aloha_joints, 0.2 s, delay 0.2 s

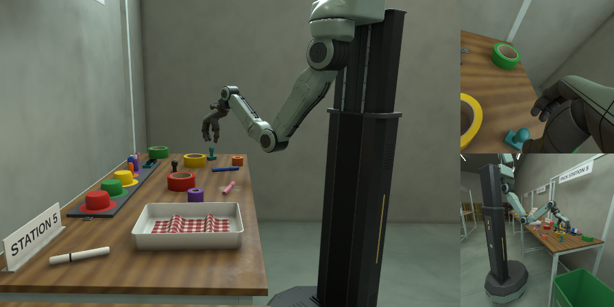R joints 82 31 97 1 -91 -1, 189 -647 953, 0 0 -100, 15 -99 0, 44, tips 19 24 149, 30 87 151, 8 88 150, -14 48 79. Torso joints 619. Base. Camera 962 826 1246, -50 -84 -22, -86 51 1
[1.435, 0.534, 1.698, 0.009, -1.586, -0.013, 0.38, 0.019, 0.024, 0.149, 0.030, 0.087, 0.151, 0.008, 0.088, 0.150, -0.014, 0.048, 0.079, 0.619, 0.000, 0.000, 0.000]

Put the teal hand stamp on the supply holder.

[1.436, 0.500, 1.668, 0.009, -1.521, -0.014, 0.34, 0.019, 0.029, 0.149, 0.030, 0.083, 0.151, 0.008, 0.086, 0.150, -0.014, 0.048, 0.079, 0.619, 0.000, 0.000, 0.000]
